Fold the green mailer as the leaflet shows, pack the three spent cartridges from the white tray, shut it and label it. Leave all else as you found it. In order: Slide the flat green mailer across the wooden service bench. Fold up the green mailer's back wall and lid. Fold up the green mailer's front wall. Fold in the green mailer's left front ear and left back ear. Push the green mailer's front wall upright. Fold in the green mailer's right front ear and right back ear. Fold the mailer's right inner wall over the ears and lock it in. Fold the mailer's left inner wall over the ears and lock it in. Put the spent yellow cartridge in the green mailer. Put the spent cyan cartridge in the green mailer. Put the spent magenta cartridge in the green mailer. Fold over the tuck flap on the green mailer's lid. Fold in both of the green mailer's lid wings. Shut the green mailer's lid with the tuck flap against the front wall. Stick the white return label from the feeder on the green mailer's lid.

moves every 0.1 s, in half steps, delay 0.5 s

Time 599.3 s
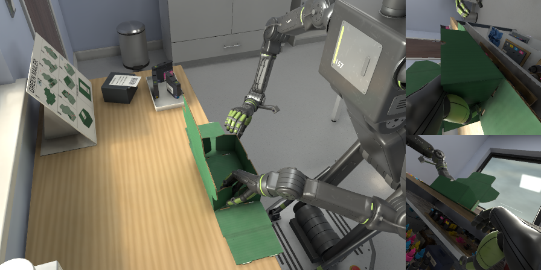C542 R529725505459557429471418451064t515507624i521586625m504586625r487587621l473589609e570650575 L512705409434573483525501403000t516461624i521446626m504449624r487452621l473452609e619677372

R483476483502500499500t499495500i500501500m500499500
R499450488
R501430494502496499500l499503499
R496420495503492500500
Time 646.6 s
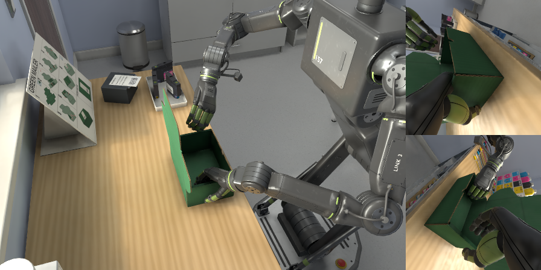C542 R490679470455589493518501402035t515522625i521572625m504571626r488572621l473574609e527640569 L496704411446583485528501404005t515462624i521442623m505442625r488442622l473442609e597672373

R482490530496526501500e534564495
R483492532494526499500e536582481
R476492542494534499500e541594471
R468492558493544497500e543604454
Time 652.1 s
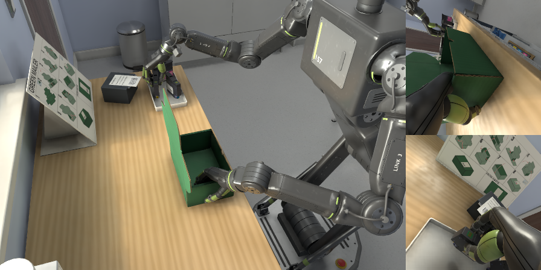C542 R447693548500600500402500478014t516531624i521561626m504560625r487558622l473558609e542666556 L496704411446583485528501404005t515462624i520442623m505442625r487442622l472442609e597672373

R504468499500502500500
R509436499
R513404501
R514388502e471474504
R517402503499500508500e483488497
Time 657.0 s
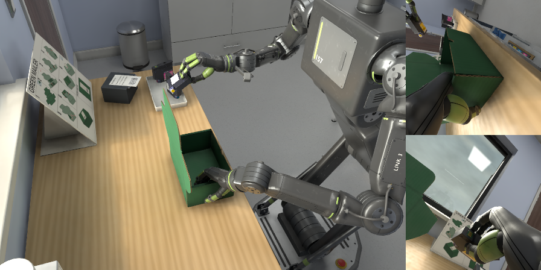C542 R482659499421557478445418486014t515531624i521561626m504560625r487558621l473558609e577667574 L497704411446583485528501404005t514462624i520442624m503442625r488442622l472442609e597671373

R510506397507500473500 Ll500502500
R510508397507498473500e446492381
R508508398507498473500e441476394
R505510408507500475500t498515495e458476400
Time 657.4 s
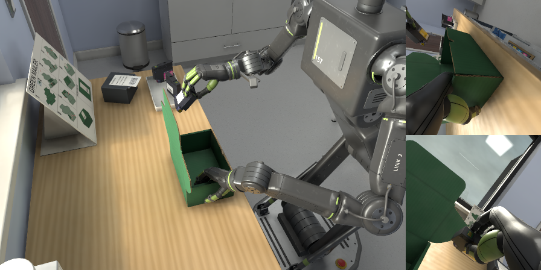C542 R486661477436575482428433480014t515532624i521561626m504560626r487558621l473558609e559676555 L497704411446583485528501404005t514462624i520442624m503442625r488442622l472442609e597672373

R505506442504500485500e483486436
R503500480
hold
hold
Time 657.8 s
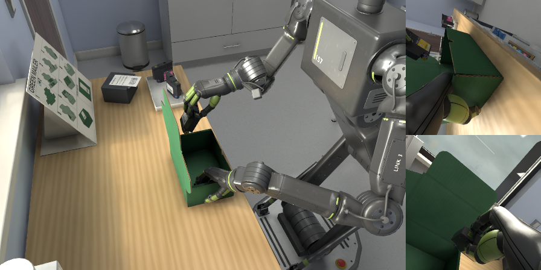C542 R489663454453587487416451476014t515532624i521561626m504560626r487558621l473558609e547678526 L497704411446583486528501404005t514462624i520442624m503442625r488442622l471442609e597672373

hold
hold
R500498503
R499500506
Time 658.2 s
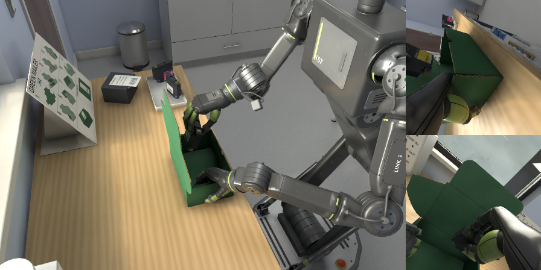C542 R490665440463593490411462474014t515531624i521561626m504560626r487558621l473558609e541675512 L497704411446583486528502404005t514462624i520442624m503442625r488442621l471443609e597672373

hold
hold
hold
R493538483498500504500 Li500505498r500503499l501501499
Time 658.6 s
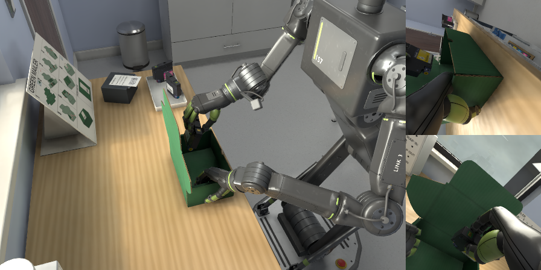C542 R490665441463592490411462474014t515531624i521561626m504560626r487558621l473558609e542675513 L497704411446583486528501404005t514462624i520442624m503442625r488442621l471443609e597672373

R485578466497500510500
R484588467497498512500
R485578476494498512500e521512522
R488570487496498508500
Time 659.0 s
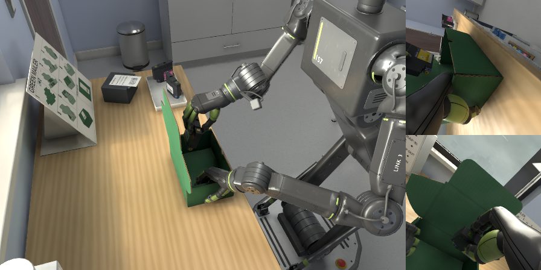C542 R490665441463592490411462474014t515531624i521561626m504560626r487558621l473558609e542675513 L497704411446583486528501404005t514462624i520442624m503442625r488442621l471443609e597672373

R488560497
R492552499
R494542499
R498524501
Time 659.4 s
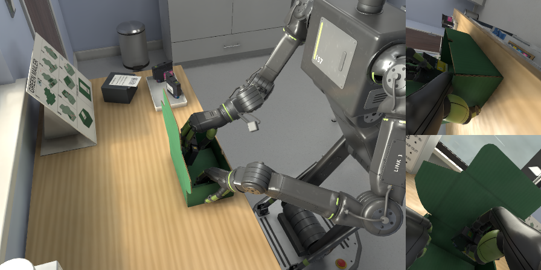C542 R487680435457590488414456475014t515531624i521561626m504560626r487558621l473558609e546678515 L497704411446583486528501404005t514462624i521442624m503442625r487442622l472442609e597672373

R498510504
hold
hold
R501508504500502497500t500508498i500495498m500499499r500498499
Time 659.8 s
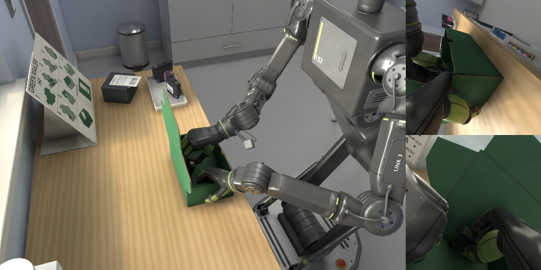C542 R485692434456588486415453474014t515531624i521561626m504560626r487558621l473558609e549679518 L497704411446583486528501404005t514462624i521442624m503442625r487442622l472442609e597671373

R506508505t500499500i500499500m500499500r500499500l500499500
R510508507502502496500t500498500i500502500m500502500r500502500l500502500
R510508507502500496500t500496500i500504500m500505500r500505500l500505500
R511508505501500494500t500491500i500512500m500513500r500512500l500515500
R512510503501500492500t500483500i500519500m500516500r500516500l500520500
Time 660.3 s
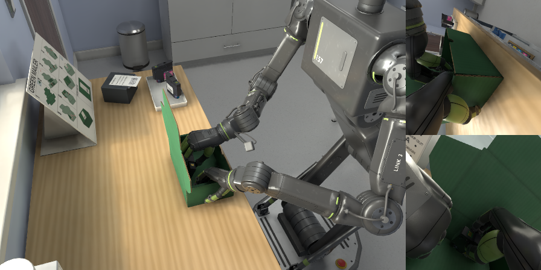C542 R485693433455588486416453474014t515531624i521560626m504560626r487558621l473558609e550680518 L497704411446583485528501404005t514462624i521442624m503442625r487442622l472442609e597672373

R512512503503500490500t500486500i500515500m500514500l499515500
R510516503503500490500t500492500i500507500r500510500l500510499
R508518504503500490500e497498502
R508518504503500490500
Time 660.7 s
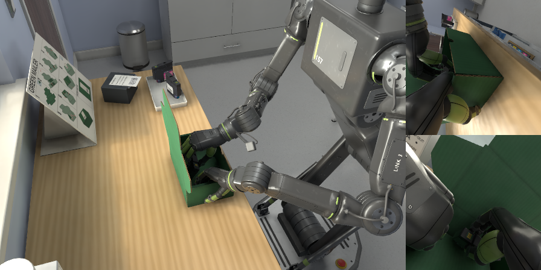C542 R487694434457589487414455474019t515528624i521563626m504562625r487561621l473560609e551680519 L496704411446583485528501404005t514462624i521442624m503442625r487442622l472442609e597672373

R507514503502500489500l500501500
R507512503503500488500
R507510503503500488500
R507508503503500488500
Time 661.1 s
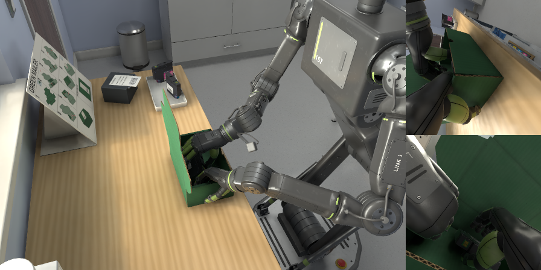C542 R489698435463592489412461474052t515512624i521580626m504579626r487577621l472580609e552681518 L496704411446583485528501404005t514462624i521442624m503442625r487442622l472442609e597672373

R510506503503500488500
R514506505503500488500m500498500
R517504507506500484500t500506500i499497499m500498500r500495500l500495500
R519498506506500484500t501512499i499494499m500497499r501500500l499500500
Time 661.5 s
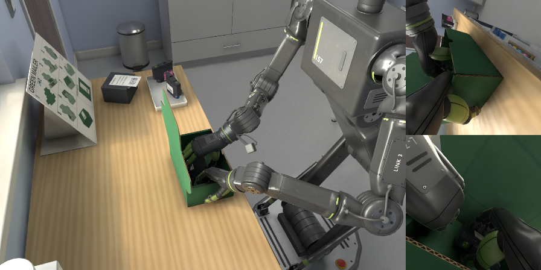C542 R491702436471595491409469473053t515512624i521580626m504580625r487580621l473583609e552680518 L496704411446583485528501404005t514462624i521442624m503442625r487442622l472442609e597671373

R515500504503500488500t501517498i500492499m500495499l500501500
Rt500498500i500502500m500498500r500503500
Rt499492501
Ri500504501
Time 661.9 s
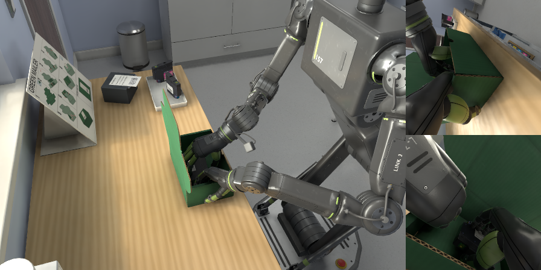C542 R493703436479598493406478472055t515511624i521580626m504582625r487580621l473583609e551680517 L496704411446583485528501404005t514462624i521442624m503442625r487442622l472442609e597671373

Rt500494501
R501500502t500496500i501502500
R501488502m499502501
R498468501t500497499
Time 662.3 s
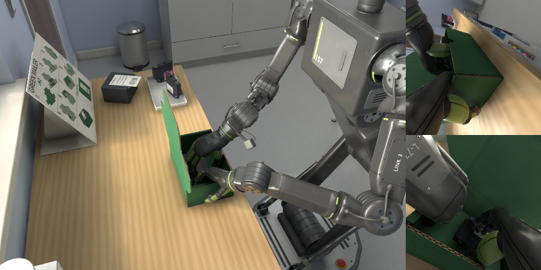C542 R496702437486599495405486472039t516524623i521577625m504579625r488580621l473582609e551680516 L496704411446583485528501404005t514462624i521442624m503442625r487442622l472442609e597671373

R498436501i500499500
R500414500t500499500m500499500e470484479
R500410500t500501500
R497418507502498499500t500502500
